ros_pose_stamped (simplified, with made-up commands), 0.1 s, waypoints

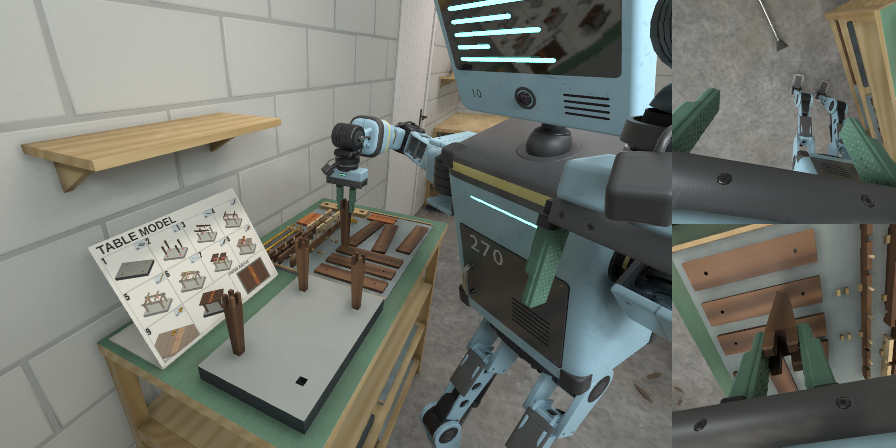R 244 -458 218, 0 -1 -100, 63 -78 1, 26. L 400 318 440, 0 0 -100, 0 -100 0, 110. Base. Camera 662 416 621, -37 -83 -43, -92 40 1
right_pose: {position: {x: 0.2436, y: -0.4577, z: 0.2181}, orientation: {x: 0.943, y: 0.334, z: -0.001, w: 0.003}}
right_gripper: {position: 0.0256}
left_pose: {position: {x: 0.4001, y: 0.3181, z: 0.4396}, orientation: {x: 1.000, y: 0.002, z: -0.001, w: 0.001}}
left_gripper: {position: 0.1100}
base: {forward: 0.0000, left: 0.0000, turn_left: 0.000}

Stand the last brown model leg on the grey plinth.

right_pose: {position: {x: 0.3015, y: -0.3757, z: 0.2176}, orientation: {x: 0.944, y: 0.331, z: -0.003, w: 0.001}}
right_gripper: {position: 0.0155}
left_pose: {position: {x: 0.4003, y: 0.3181, z: 0.4397}, orientation: {x: 1.000, y: 0.001, z: 0.000, w: 0.001}}
base: {forward: -0.0004, left: -0.0004, turn_left: 0.000}
